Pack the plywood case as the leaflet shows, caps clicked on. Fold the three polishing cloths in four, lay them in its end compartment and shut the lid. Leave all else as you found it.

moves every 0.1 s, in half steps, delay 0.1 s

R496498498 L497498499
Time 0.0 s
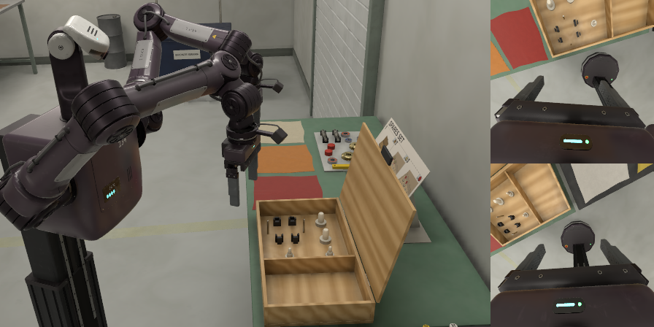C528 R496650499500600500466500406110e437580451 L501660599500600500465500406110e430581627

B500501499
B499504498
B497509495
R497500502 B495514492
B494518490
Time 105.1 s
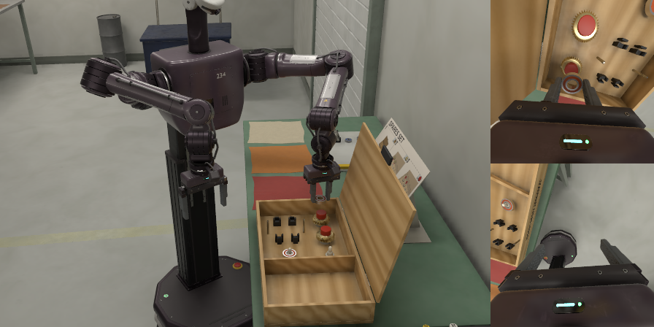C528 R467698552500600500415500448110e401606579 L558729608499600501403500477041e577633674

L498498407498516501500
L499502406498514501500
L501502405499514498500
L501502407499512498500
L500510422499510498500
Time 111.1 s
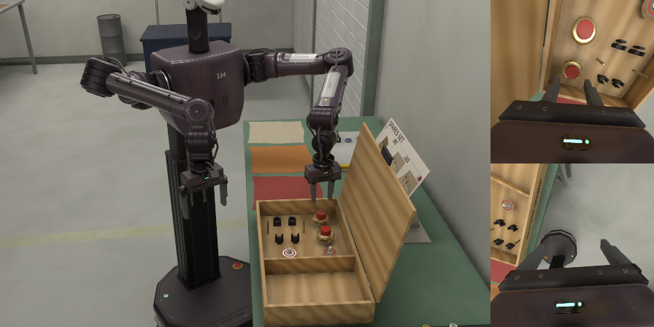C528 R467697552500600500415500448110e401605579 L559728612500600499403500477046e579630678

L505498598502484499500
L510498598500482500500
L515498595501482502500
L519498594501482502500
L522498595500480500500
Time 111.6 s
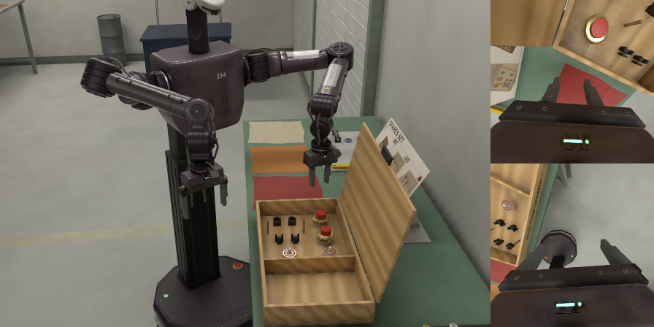C528 R467697552500600500415500447110e401605579 L561727639500600500408500461046e584633704

L526500593502480499500
L532500591502480499500
L536498591500478500500
L535498589500478500500
L535500589500478500500
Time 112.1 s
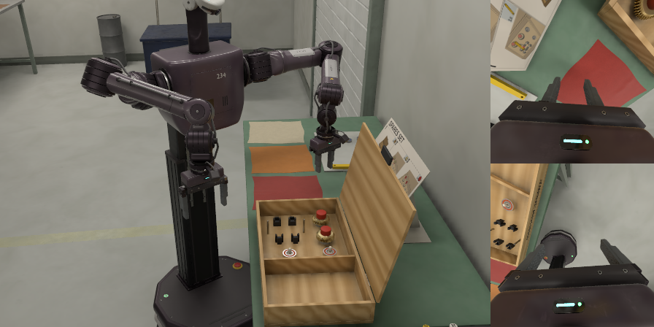C528 R467697552500600500415500448110e401605579 L569727664500600499417499444046e577640735

L535502589502480499500e449512580
L535500589502480499500e449496565
L535500589502480499500e447484562
Re503502498 L535500589500480500500e448470552
L534498587500482500500e452456540
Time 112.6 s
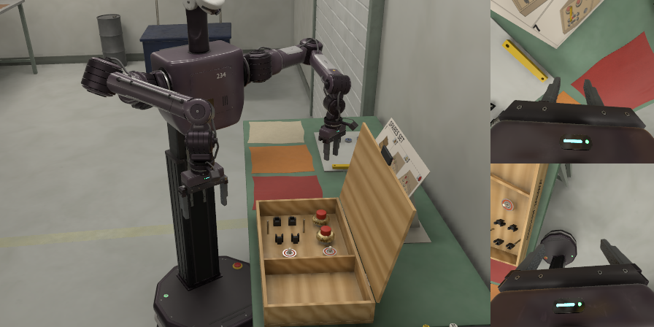C528 R467697552500600500415500448110e401605579 L580728689500600500430500428046e561642758

L535498589500482500500e455452533
L535500589500482500500e459456526
L533500590502484499500
L532500588502484499500
L532500588500482500500
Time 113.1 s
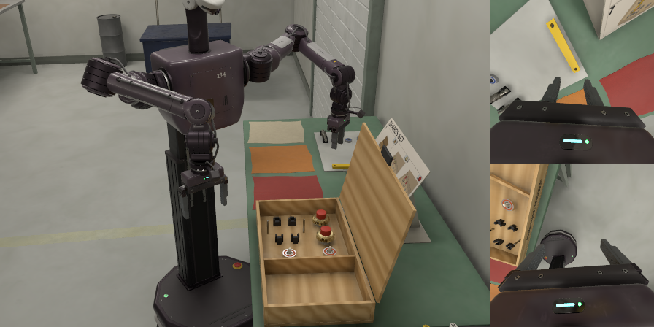C528 R467697552500600500415500448110e401606579 L590728714499600500443500418046e548630768

L532500588499482498500
L533500590500484500500
L533500590500486500500e490498504
L532500588502486499500e493502504
L534500587502486499500e500500500
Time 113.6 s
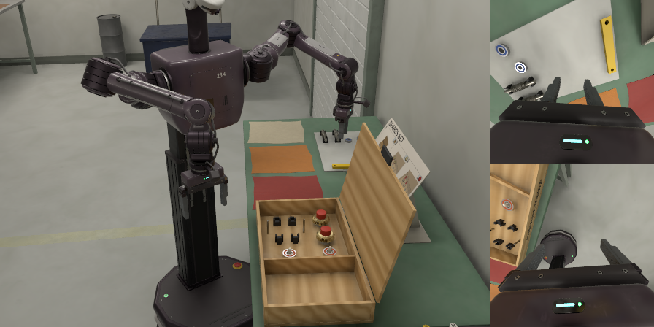C528 R467697552500600500415500448110e401606579 L600728740499600499457499410046e541627771

L532500588500486500500e505498497
L532500588500488500500e513502494
L533504586502490499500
L528524574502492499500
L520544558502494499500
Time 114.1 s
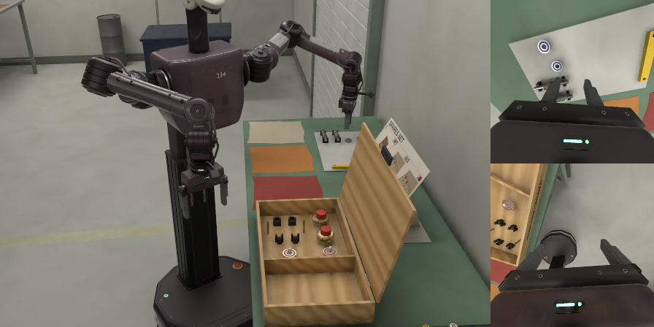C528 R467697552500600500415500448110e401605579 L610729764499600500468499405046e543628770

L511550533
L504550514
L499540503
L497528499
L496514500
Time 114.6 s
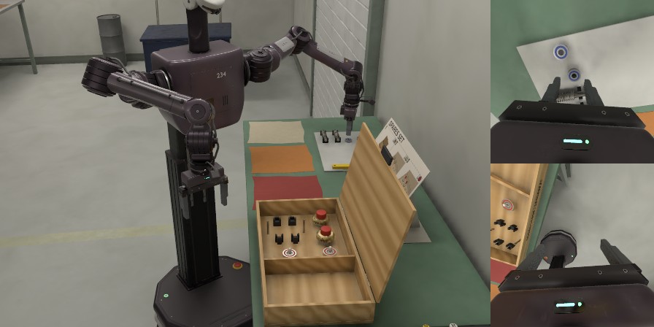C528 R467697552500600500415500448110e401606579 L613742773499600500471500404046e550633767

hold
hold
hold
L497502499
L497508499
L497514499
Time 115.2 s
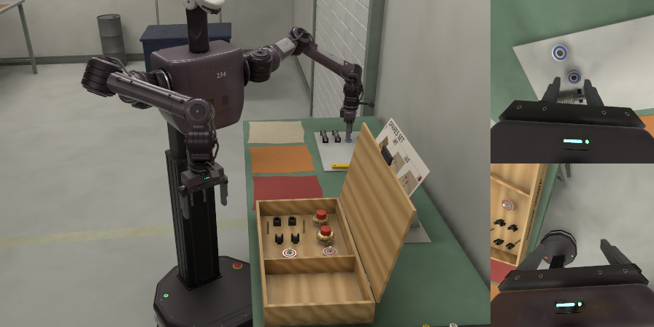C528 R467697552500600500415500447110e401606579 L613745773500600500471500404046e550634766

L496518498
L498518497
L498516497
L498512497
L497508499499498498500
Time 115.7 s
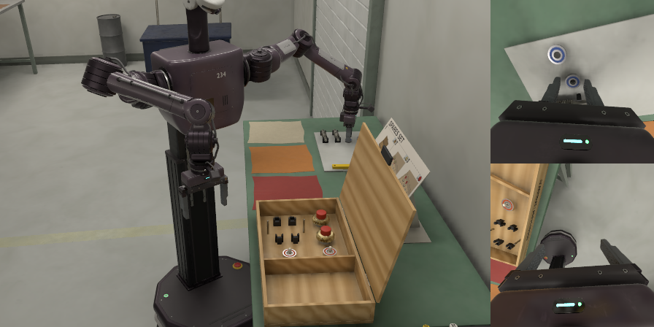C528 R467697552500600500415500447110e401606579 L613750772499600500471500404046e552636765

hold
L497498502500500500500
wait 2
L497498499500500500460
L497498499500500500460
L497498502500500500460
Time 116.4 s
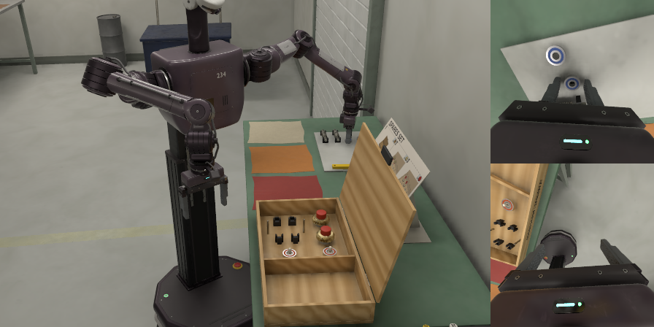C528 R467697552500600500415500448110e401606579 L613751772500600500472500404046e552637765

L497498502
L498498501500500500468
hold
hold
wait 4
L497484499
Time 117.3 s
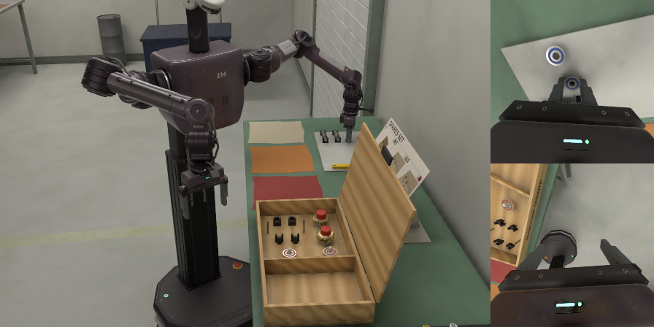C528 R467697552500600500415500448110e401606579 L613751772499600500472500404030e553637765

L497466499
L496448500
L494436499
L489424483e470478516
L484422463499504498500e466476517
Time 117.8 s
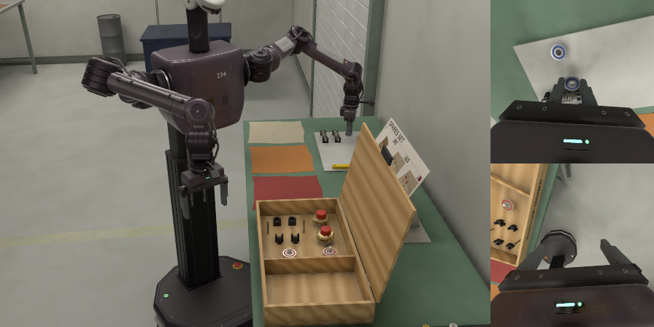C528 R467697552500600500415500448110e401606579 L613741771500600500472500404030e549632767

L473444439499508498500
L463470419500510500500
L462488410498512501500
L461496409498512501500
L461498409500514500500
